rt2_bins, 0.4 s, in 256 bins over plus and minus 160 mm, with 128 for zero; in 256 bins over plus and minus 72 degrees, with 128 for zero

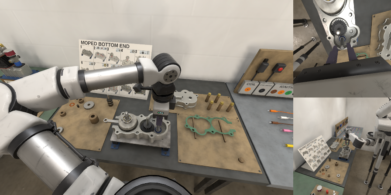R 558 -3 967, 0 0 -100, 100 -1 0, 29. Base. Camera 250 10 1388, 70 8 -71, 12 -99 0

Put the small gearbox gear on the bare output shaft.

0 127 155 171 128 128 128 129 128 128 128
